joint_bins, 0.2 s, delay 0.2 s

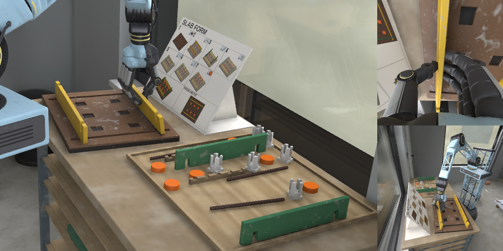R joints -6 58 23 82 -29 44 -115, 802 273 874, 4 0 -100, -90 42 -4, 5, tips 0 -15 175, 30 14 178, 0 14 177, -30 14 177. Torso joints 570. Camera -492 -1059 1556, 70 60 -39, 67 -74 6

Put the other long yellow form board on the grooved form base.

135 133 135 121 134 138 118 0 128 128 128 128 128 128 128 128 128 128 128 128 128
